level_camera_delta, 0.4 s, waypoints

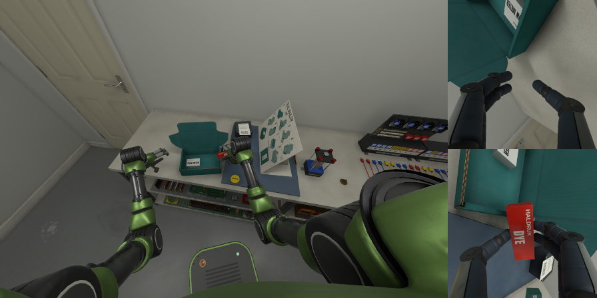R 7 726 531, -40 67 63, -27 -74 61, 30, tips 0 -24 145, 12 23 146, -12 23 146. L -354 713 502, 35 63 69, -62 71 -33, 33, tips 0 26 146, 12 -25 147, -12 -25 146. Base. Head -12 52. Camera 843, 0 79 61, 100 0 0

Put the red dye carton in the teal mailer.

R438486495524407467485t500508498i500494498m500494499 L500500500500500500501t500500500i500500500m500500500 B500500500 E501500
